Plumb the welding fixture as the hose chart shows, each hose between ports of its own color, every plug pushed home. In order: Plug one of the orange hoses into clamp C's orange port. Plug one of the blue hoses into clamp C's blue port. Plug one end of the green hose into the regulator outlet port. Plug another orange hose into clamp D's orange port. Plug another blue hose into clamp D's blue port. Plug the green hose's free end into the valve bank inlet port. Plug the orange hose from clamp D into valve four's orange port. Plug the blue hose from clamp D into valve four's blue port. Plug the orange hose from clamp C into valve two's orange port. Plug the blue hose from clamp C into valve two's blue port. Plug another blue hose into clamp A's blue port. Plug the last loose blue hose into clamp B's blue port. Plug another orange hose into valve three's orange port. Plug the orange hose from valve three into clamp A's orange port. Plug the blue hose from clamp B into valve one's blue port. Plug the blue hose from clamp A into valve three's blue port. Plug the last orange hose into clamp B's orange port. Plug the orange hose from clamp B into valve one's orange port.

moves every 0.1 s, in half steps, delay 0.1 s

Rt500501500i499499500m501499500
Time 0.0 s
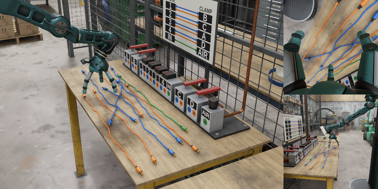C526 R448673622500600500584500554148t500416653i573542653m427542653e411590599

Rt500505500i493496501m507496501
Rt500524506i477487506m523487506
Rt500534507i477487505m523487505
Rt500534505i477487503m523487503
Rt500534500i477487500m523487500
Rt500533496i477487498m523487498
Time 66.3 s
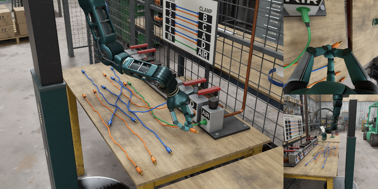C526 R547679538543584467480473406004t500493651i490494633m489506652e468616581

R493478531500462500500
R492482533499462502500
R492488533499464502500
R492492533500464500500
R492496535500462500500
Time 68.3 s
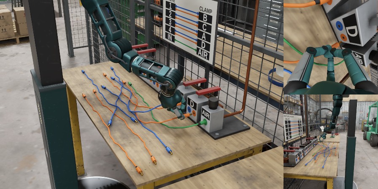C526 R543683569547584526579472446004t500494651i490494633m489507652e476612579

hold
hold
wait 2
R505500504499490502500
R512500508499482504500
R516498509499486504500
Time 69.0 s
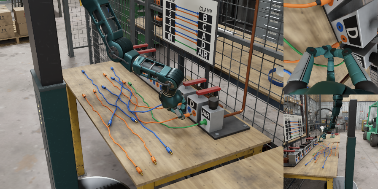C526 R544683570545584528582473449004t500494651i490494633m489507652e478611579

R515500506
R515500506
R514500508
R514498508
R518496509
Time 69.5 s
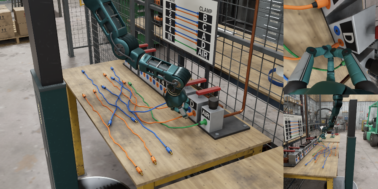C526 R547684572543585530584474453004t500494651i490494633m488507652e483608578

R524496509
R528496512
R531494515
R535494516
R533494516501498496500
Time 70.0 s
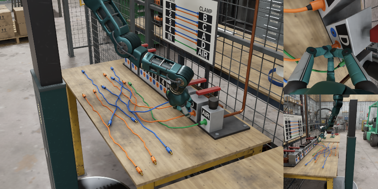C526 R550683573541586529584476452004t500495650i490494632m488507652e487606578

hold
R516496509
R507496504
R499498502
R492500498
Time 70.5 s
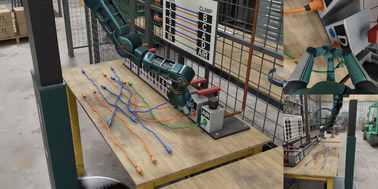C526 R550683574542586530585475453004t500495650i489494632m488507652e487606578

R490500497
R492500498
hold
hold
hold
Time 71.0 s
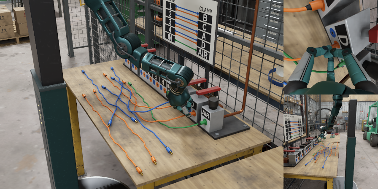C526 R550683574543585530585474453003t500496650i489494632m489507652e485607578

Rt500490503m500500501
R494500498m499500500
hold
hold
hold
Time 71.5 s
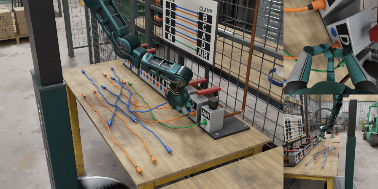C526 R549683573543585530584474453009t500486652i490494633m488507652e485607577

hold
hold
hold
Rm501500500
hold
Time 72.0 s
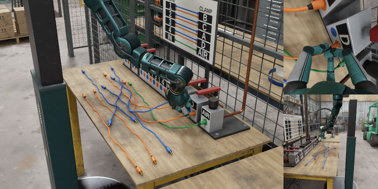C526 R549683573543585530585474453010t500486653i490494633m488507652e485607578

hold
R493490494500506500500
R486480485500514500500
R481478480501524498500
R481482478501530498500m500500501
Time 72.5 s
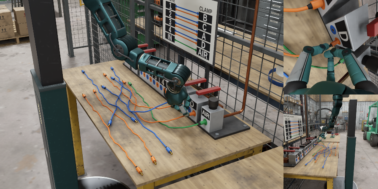C526 R548680571545585527581474447010t500486653i490494633m488507652e482609578

R480484477501536498500
R481484474501538498500
R481484474500538500500
R481486474500540500500
R479490473500540500500
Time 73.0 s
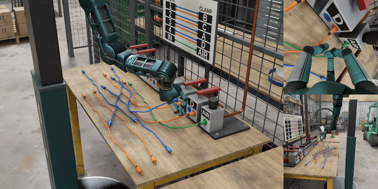C526 R542676564552585510558474423010t500486653i490494633m488507653e470615582

R479492473501538498500
R479494473501538498500
R477496470500538500500
R479498471500538500500
R479500473500540500500
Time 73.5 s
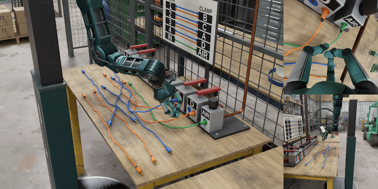C526 R536674555552585491527474407010t500486653i490494633m488507653e461618586

R479502473498540499500
R479502471498538499500
R477502470500538500500
R479504473500540500500
R481506474498540499500
